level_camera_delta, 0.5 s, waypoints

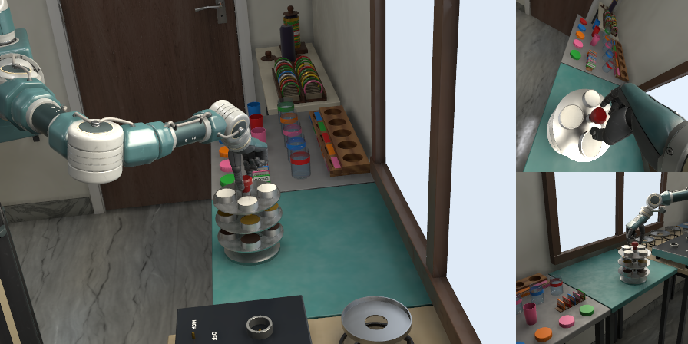R -95 746 1425, 0 100 0, 30 0 95, 29, tips 15 17 124, 15 77 125, 6 44 74, -10 40 66, -21 39 59. Base. Camera 1745, -4 46 89, 100 9 0

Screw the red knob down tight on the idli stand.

R500499502500383500499t500500500i500500500m500500500r500500499l500500500 B500500500
